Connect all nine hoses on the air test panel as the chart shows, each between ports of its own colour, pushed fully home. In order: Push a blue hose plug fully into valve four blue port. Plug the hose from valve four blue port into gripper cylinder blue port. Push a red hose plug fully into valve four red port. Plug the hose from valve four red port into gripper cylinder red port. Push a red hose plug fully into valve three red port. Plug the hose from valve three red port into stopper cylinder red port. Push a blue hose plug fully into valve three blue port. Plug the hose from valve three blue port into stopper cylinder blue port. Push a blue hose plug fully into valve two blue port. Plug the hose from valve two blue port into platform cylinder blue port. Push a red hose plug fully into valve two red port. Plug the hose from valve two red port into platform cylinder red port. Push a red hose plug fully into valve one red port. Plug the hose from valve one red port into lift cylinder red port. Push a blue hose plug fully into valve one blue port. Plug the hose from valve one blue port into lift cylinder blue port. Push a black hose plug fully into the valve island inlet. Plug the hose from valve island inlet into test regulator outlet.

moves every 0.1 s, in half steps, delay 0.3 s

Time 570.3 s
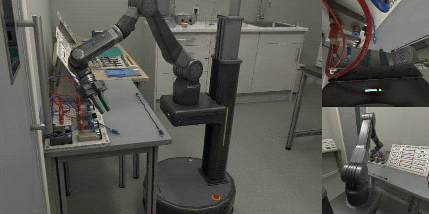C522 R446630546556573460559500581023e477527604

hold
hold
R514516490500502500500
R528532481500504500500
R537544475500504500500
R537546475500506500500
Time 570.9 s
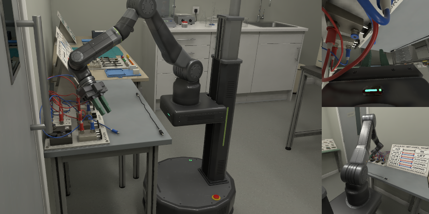C522 R446630546556572459559500581023e477528604

R531544477
R521538486
R514530492
R511522496
R506512499
